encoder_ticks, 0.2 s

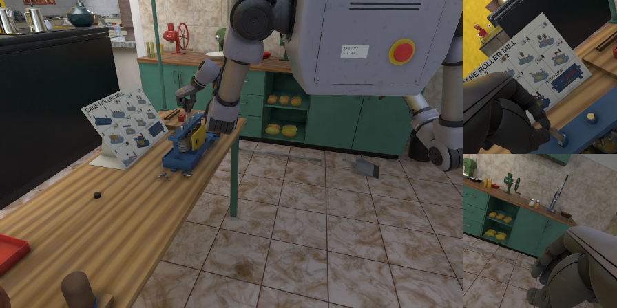R joints -8 18 135 0 -72 40, 458 -328 320, 38 15 -92, 87 -41 29, 14, tips 15 32 124, 22 61 125, 5 61 125, -11 40 66, -27 38 60. L joints 20 13 84 -25 -87 65, 537 469 218, 5 6 -100, -34 -94 -7, 0, tips 14 -40 124, 21 -53 125, 5 -44 69, -12 -41 61, -27 -38 55. Torso joints 562. Base. Camera -647 264 645, 88 1 -48, 1 -100 1
1951,2247,3584,2052,1233,2507,14,15,32,124,22,61,125,5,61,125,-11,40,66,-27,38,60,2272,2198,3009,1769,1063,2792,0,14,-40,124,21,-53,125,5,-44,69,-12,-41,61,-27,-38,55,562,0,0,2048

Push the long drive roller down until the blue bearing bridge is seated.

1951,2248,3585,2052,1231,2507,14,15,32,124,22,61,125,5,61,125,-11,40,66,-27,38,59,2241,2212,3081,1783,1009,2778,11,15,-27,125,22,-67,126,5,-44,74,-12,-40,66,-27,-37,60,562,0,0,2048
